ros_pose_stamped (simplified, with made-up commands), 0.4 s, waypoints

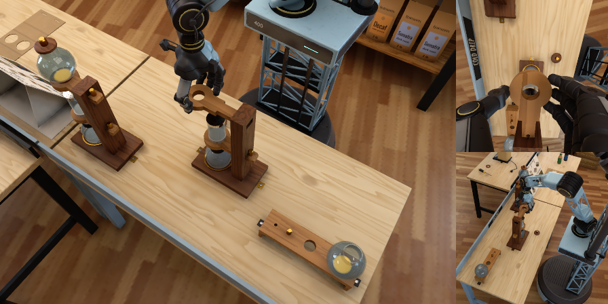R 561 6 329, 0 2 -100, -100 -6 0, 78, tips 0 -54 176, 30 38 178, 0 47 178, -30 35 178. Camera 1036 487 1116, -40 -33 -86, -61 80 -2
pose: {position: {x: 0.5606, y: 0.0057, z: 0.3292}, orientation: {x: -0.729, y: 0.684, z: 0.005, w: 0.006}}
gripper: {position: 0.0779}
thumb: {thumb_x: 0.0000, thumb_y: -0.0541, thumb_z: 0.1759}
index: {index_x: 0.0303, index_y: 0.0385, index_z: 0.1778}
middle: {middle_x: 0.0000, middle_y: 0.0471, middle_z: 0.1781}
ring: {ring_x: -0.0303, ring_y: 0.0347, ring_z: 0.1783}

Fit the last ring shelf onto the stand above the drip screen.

pose: {position: {x: 0.5585, y: 0.0388, z: 0.3292}, orientation: {x: -0.726, y: 0.687, z: 0.008, w: 0.006}}
gripper: {position: 0.0631}
thumb: {thumb_x: 0.0000, thumb_y: -0.0430, thumb_z: 0.1749}
index: {index_x: 0.0303, index_y: 0.0320, index_z: 0.1771}
middle: {middle_x: 0.0000, middle_y: 0.0406, middle_z: 0.1771}
ring: {ring_x: -0.0303, ring_y: 0.0272, ring_z: 0.1763}
